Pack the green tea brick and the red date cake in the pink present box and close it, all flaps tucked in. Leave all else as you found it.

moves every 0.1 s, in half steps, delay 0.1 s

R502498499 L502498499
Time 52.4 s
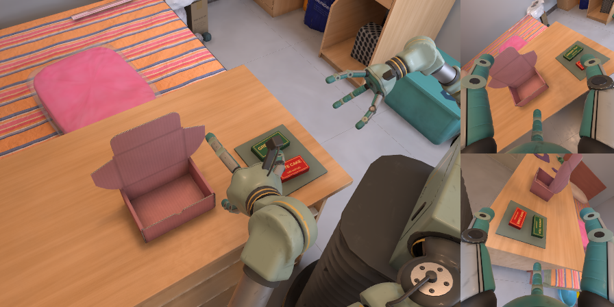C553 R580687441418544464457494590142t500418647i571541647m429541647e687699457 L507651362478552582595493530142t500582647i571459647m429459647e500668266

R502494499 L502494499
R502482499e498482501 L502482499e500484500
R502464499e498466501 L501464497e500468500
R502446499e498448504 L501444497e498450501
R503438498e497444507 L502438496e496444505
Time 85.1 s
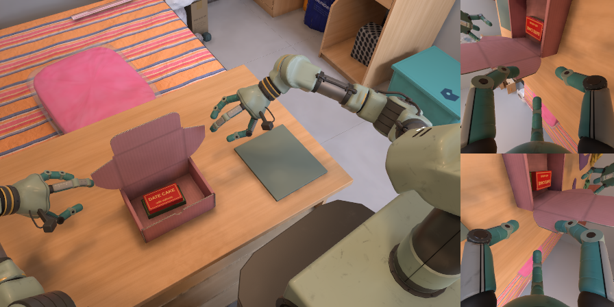C553 R497694425425561475434430528068t500457647i535521646m463521647e606671412 L414694374556562555493569428068t500542647i536480647m463479647e429661290

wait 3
R498498496t500506500i496498500m505497500 L506496499t500495500i495502500m505503500
R492498494 L510496503
R486496489i496497500 L517496508t500495500i495502500
R480496487t500506499i496497500m505497499 L523498513t500494500i495503500m505503500
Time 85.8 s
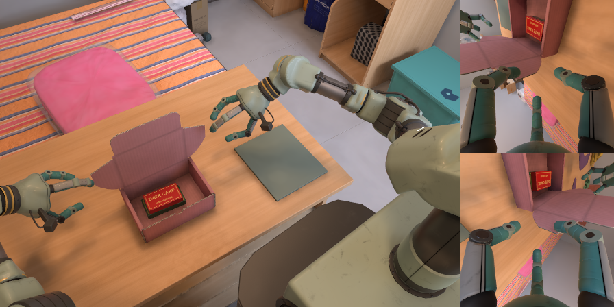C553 R496694424425561475434430528061t500461647i533519647m466520647e605671412 L414694374556562555494569428062t500539647i534481647m466480647e429661290

R475496483500498500500t500506499i496497500m505497499 L531498516t500494500i495503500m505503500
R469498481t500506500i496498500m505497500 L535498519500502500500t500494500i495503500m505503500
R466498479t500504500i496498500m504498500 L537496521t500494500i495503500m505503500
R467498480t500504500i496498500m504498500 L534496521t500494500i495503500m505503500
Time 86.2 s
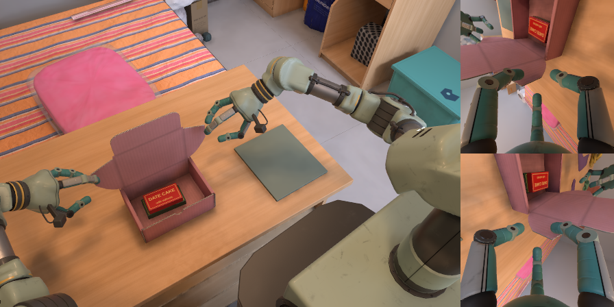C553 R492694422425561474434430527049t500468646i529516646m472516646e601671412 L419694377557562554493569428049t500532647i528484647m472483647e430663290

R472496481t500505500i496498500m504497500 L531496519t500494500i495503500m505503500
R478496486t500505500i496498500m504497500 L525498514t500494500i495503500m505503500
R486496489500502500500t500504500i496498500m504498500 L518496509501498498500t500494500i495503500m505503500
R492498494t500505500i496498500m504498500 L512496504t500494500i495503500m505503500
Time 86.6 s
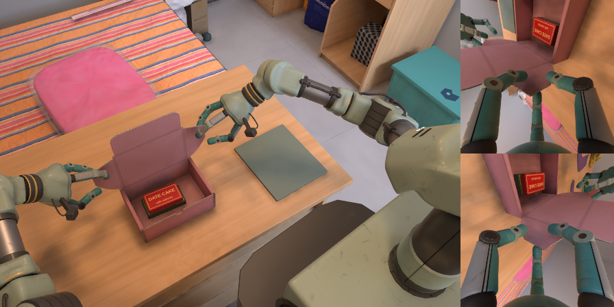C553 R486694418425561474434430527038t500474646i524514646m476513647e596672412 L424694381557562554493569428034t500524647i522487647m478487647e431664291

R497498498500504500500t500505500i496498500m504498500 L507496500500496500500t500494500i495503500m505503500
R501496498500506500500i496498500m504498500 L504496501500494500500t500494500i495503500m505503500
R501496498t500505500i496498500m504498500 L503496500500494500500t500494500i495503500m505503500
R503498500502506501500t500505500i496497500m504498500 L501496498502494501500t500494500i495503500m505503500
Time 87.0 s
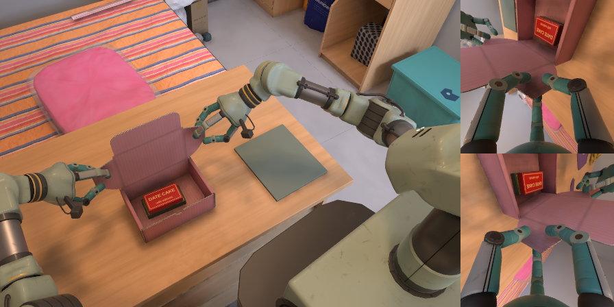C553 R485694418425561476434430529029t500479646i520512647m480511647e595672412 L425694382556562555495569428022t500517647i517490647m483490647e431665290

Ri496497500m504497500 L501496498t500494500i495503500m505503500
R503498500500506500500t500505500i496497500m504497500 L501498498500494500500t500494500i495503500m505503500
R502496501500506500500t500505500i496498500m504497500 Lt500494499i494503499m506503499
R501496498500506500500i496498500m505498500e495508496 L501498498500494500500t500494499i494503499m506504499
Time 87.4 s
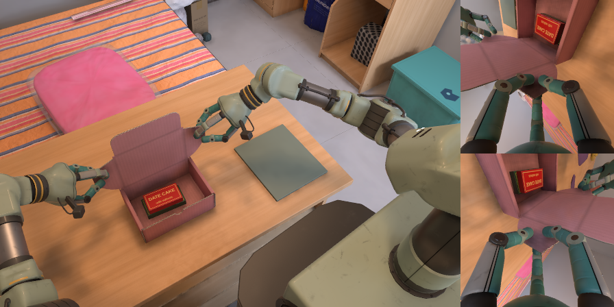C553 R485694418424561479435430531017t500485646i515508647m485508647e596672411 L425694382554562558497570428008t500509647i511494647m488493648e431666289

R501496498500504500500t500505500i495498500m505498500 L503498500500496500500t500496500i494503499m501501499
R501496498500506500500t500505500i495498500m505497500 L503496500500494500500t500501500i494503499
R501496498500508500500t500505500i495497500m501500500 L503496500500492500500t500497498i494503497m507505496
R502498497500512500500t500505500i495497500m500500499 L504496498500488500500t500491494i488506492m515509491
